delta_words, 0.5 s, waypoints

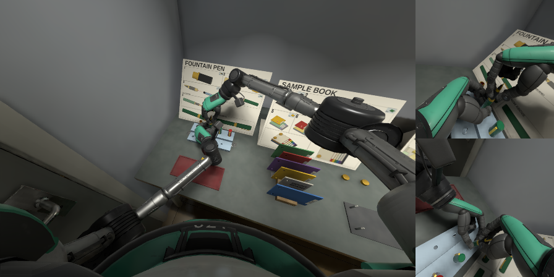R 16 470 461, 1 100 3, -99 1 -10, 0, tips 15 39 124, 24 56 126, 6 51 125, -10 43 56, -22 42 51. L 10 512 456, 41 50 76, 88 0 -47, 10, tips 15 -34 124, 24 -59 126, 6 -59 125, -10 -40 64, -22 -39 58. Base. Head 1 50. Camera 571, 0 80 60, 100 0 0

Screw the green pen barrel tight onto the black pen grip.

R right 1 near 3 cw 45t503513495i497487495m501499500r500500500l500500500 L right 0 tipaway 0 close 10t502487496i499508497m500506497r500500496l501500496 B500500500 E500500
